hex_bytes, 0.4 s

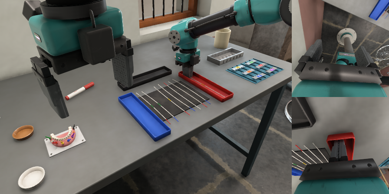R 166 428 783, 5 100 -7, 82 0 58, 1. L -81 152 244, 0 100 0, 75 0 66, 94. Camera 445, -2 57 82, 100 4 0

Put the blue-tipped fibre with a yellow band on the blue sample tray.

7E4806741800800800F778007FF800800800800000
